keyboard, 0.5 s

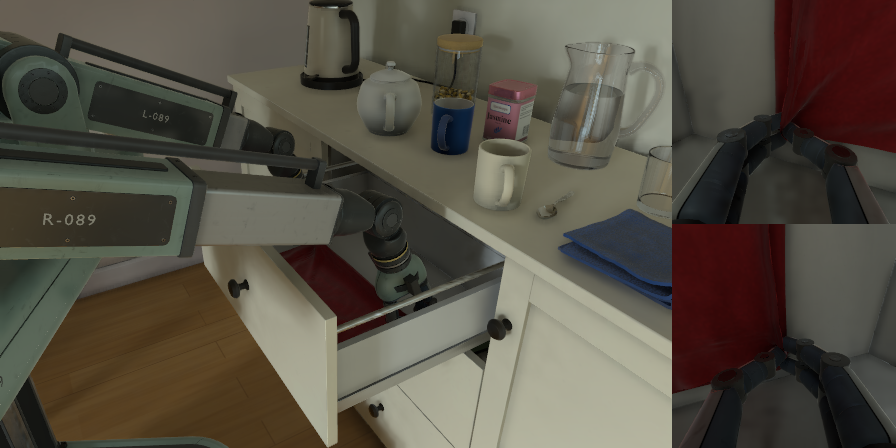R 136 605 715, 32 94 11, 81 -33 49, 0, tips 0 -7 146, 12 4 148, -12 2 147. L -52 609 1018, 28 94 16, -81 33 -48, 0, tips 0 7 146, 12 -4 148, -12 -4 148. Camera 1225, 0 50 87, 100 0 0

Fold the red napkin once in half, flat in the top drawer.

R> d1 f1 thumb 0 -4 1 index 0 3 1 middle 0 3 1 L> f1 w1 thumb 0 3 1 index 0 -3 0 middle 0 -3 0
